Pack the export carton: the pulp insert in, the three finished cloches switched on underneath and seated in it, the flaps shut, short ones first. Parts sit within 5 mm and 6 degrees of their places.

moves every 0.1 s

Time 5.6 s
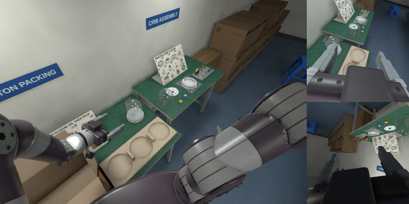C548 R594646337528557577405529513094e560547284 L457631338550539577584501445094e436545269 E481548

hold
hold
hold
hold
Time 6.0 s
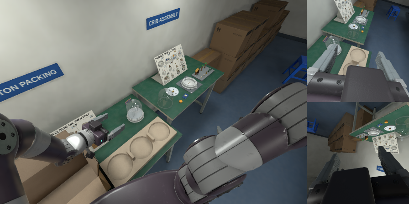C548 R595646337528557577405529513094e560547284 L457631338550539577584501445094e436545269 E481548

hold
hold
E504500
E522501
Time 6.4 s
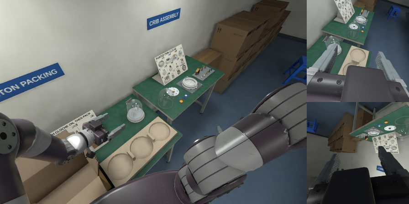C548 R596646336529557577405529514094e560547284 L458631339551539577583501444094e437545270 E481548

E552503
E586506
E614508
E631509
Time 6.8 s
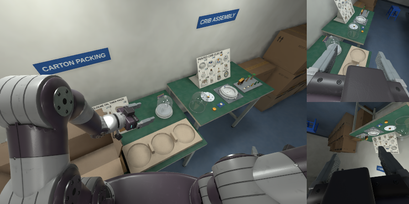C550 R628645294555557561417529548094e576547258 L501631347576539553557501418094e456545291 E503550

E633509
E620508
E594506
E557504
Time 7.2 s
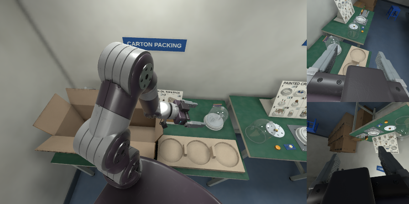C552 R643645226578557527451529582094e580546220 L557630333592539510510501401094e490544306 E532552

hold
hold
hold
hold
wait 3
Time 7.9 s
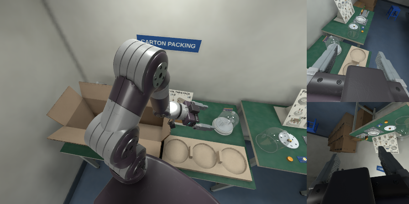C552 R642645217579557522455529585094e579546215 L563630330592539504504501400094e495544307 E535552

Re501500500 Le497502495
hold
hold
hold
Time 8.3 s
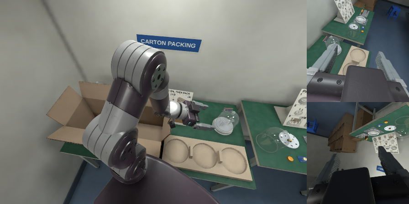C552 R642644217579557522455529585094e579545215 L563629330592539504504501400094e494544306 E535552

L501504506500498502462
L503511512501496504500
L504520521501492508500
L506530529500488512500
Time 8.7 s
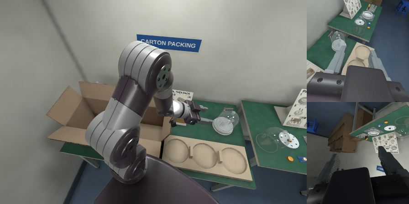C552 R642644217579557522455529585094e579545215 L565636337587547513513503401056e497545308 E535552

L506539533499485515500
L505547532497483518500
L503552524494482520500
L502555516491482520500
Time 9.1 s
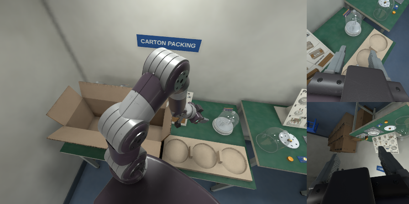C552 R642644217579557522455529585094e579545215 L567658349567569527536502407056e508553314 E535552

L501556505489482519500
L501557496487482519500
L501555487486482517500
L502553480485482514500
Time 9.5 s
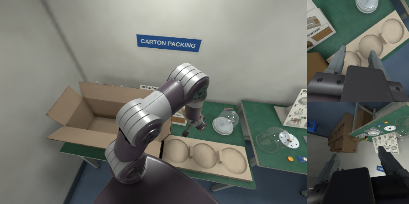C552 R642644217579557522455529585094e579545215 L569683346538589525560497420056e523566317 E535552

L503550473484483512500
L504548470484483510500
L503547470486482509500
L502547471488480509500
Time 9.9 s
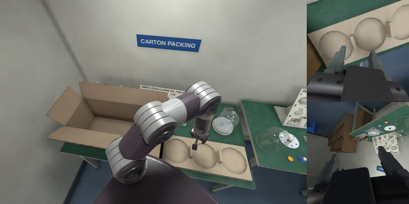C552 R642644217579557522455529585094e579545215 L570705334519598510580491441056e537582316 E535552

L500548473490478509500
L499547478493477508500
L496541491500479506500
L493533504505481504500
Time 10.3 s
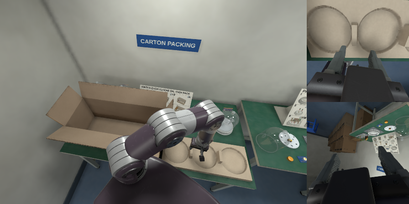C552 R642644217579557522455529585094e578545215 L569725327504600508596499471056e546600313 E535552

L495521509506487501500
L498510508505493499500
L500503505503497499500
L500500502501499499500
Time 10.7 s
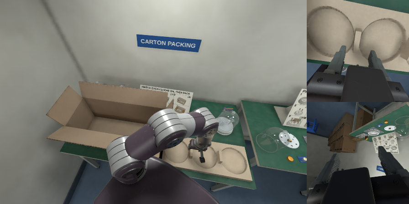C552 R642644217579557522455529585094e579545215 L569730330502599514598500481056e544608311 E535552

hold
hold
L499499500
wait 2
L498499500
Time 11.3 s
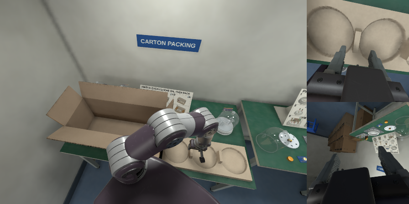C552 R642644217579557522455529585094e579545215 L569730330503599514598500481056e544608311 E535552

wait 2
L499499500
hold
L499502500
L499506501
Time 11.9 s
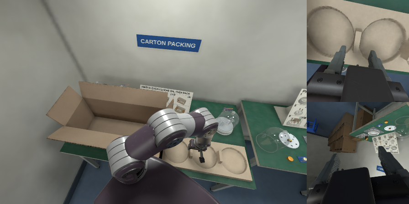C552 R642644217579557522455529585094e579545215 L569731330503599514598500481056e543609311 E535552

L499514503500499500500
L498522505
L498526505
L499524504
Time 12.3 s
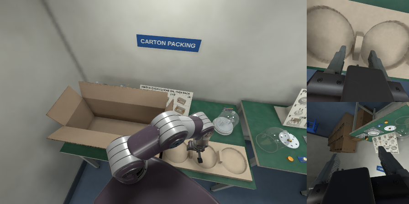C552 R642644217579557522455529585094e579545215 L568741332502599514598500482056e544618313 E535552

L500522504
L500521503
L500518503
L499514502
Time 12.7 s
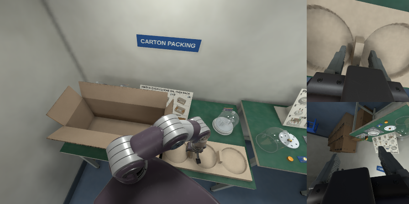C552 R642644217579557522455529585094e579545215 L569750333502599514598500482056e543628314 E535552

L499509501
hold
L499500500
hold
L499499500500499500460
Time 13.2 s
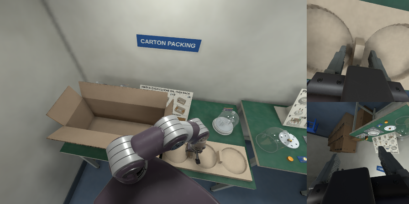C552 R642644217579557522455529585094e579545215 L569751333503599514598500482056e543630314 E535552

L499499500500499500460
L499499500500500500460
L499499500500501500478
hold
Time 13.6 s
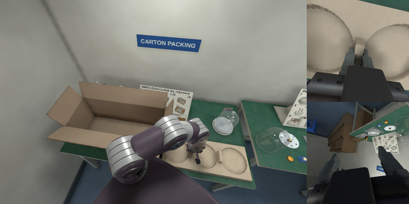C552 R642644217579557522455529585094e579545215 L569751333502599514598500483020e543630314 E535552

L499500500
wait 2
L501493500500500500500
L502483499
L505472498
L506462498
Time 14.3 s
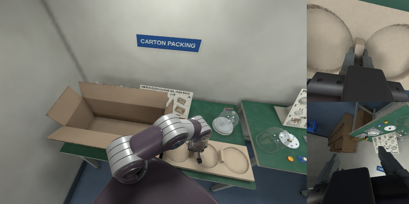C552 R642644217579557522455529585094e579545215 L570744333502599514598500483020e544624313 E535552

L506451498
L506443498
L506439498
L506437498
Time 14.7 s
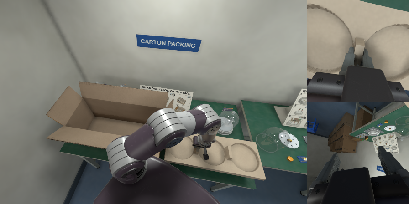C552 R642644217579557522455529585094e579545215 L573721332503599514598500482020e544601312 E535552

L506437498
L506437498
L507437498
L507437497
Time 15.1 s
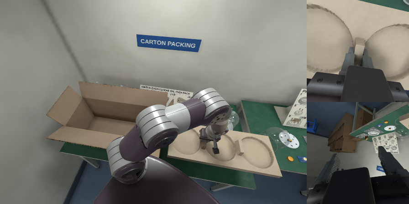C552 R642644217579557522455529585094e579545215 L576693331502599514598500482020e539579308 E535552

L508436497
L509437498
L509437498
L507438498
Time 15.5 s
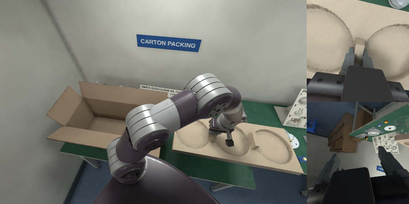C552 R642644217579557522455529585094e579545215 L580666330502599514598501482020e531562303 E535552

L499444502
L487452507
L469468515
L454483523
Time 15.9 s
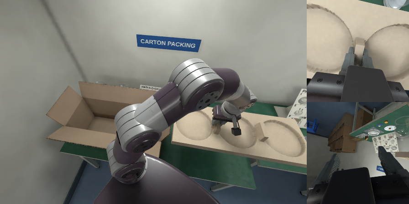C552 R642644217579557522455529585094e578545215 L574646333503599514598500482020e520551302 E535552

L445492526
L440497528
L439499528
L439499528
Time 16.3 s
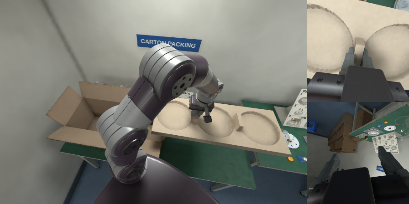C552 R642644217579557522455529585094e579545215 L550645345503599513598499482020e505544304 E535552

L440498527
L439498526
L438499524
L438500522
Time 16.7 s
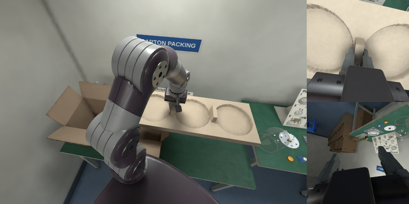C552 R642644217579557522455529585094e579545215 L524644356503599513598499482020e493542305 E535552

L437499521
L436499520
L436499518
L435499517
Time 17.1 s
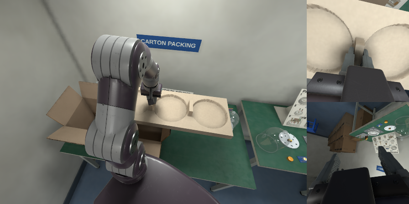C552 R642644217579557522455529585094e579545215 L496644365504599513598499482020e484541307 E535552

L435499515
L436499513
L435499511500498501500
L434499510
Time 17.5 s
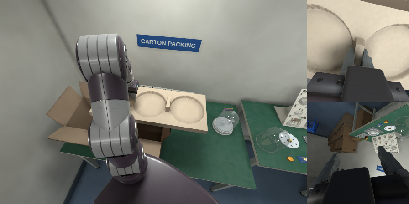C552 R642644217579557522455529585094e579545215 L468644371504599513598499482020e474542311 E535552

L434499509
L434499508
L434500507
L436501507
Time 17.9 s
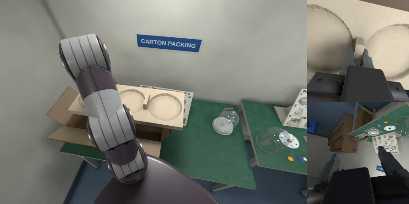C552 R642644217579557522455529585094e579545215 L439644374504599513598499483020e462546317 E535552

L442505507
L452513506
L468528504
L485541501
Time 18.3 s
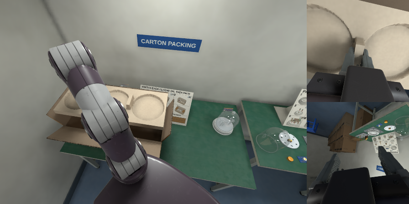C552 R642644217579557522455529585094e580545215 L419651377503599513599499483020e450554324 E535552

L495547500
L500546500
L501535500
L501521499
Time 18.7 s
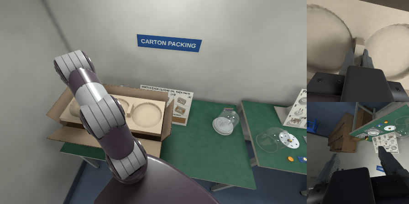C552 R642644217579557522455529585094e580545214 L417671377502599513599500483020e445564330 E535552

L501509499
L501502499
hold
hold
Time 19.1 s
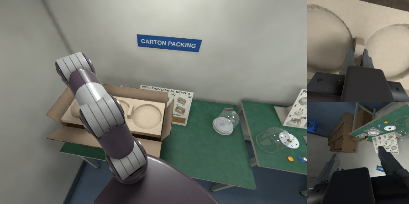C552 R642644217579557522455529585094e580545215 L417673377502599513599500483020e444566331 E535552

hold
hold
hold
L502499499500500499500
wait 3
L500505499
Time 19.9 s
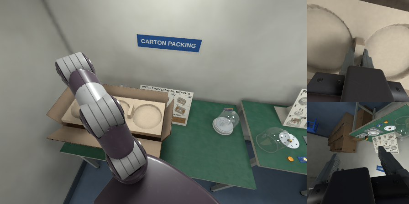C552 R642644217579557522455529585094e580545215 L417674377503599513599500483020e444566331 E535552

L499512498
L498517497
L499520497
L500522498
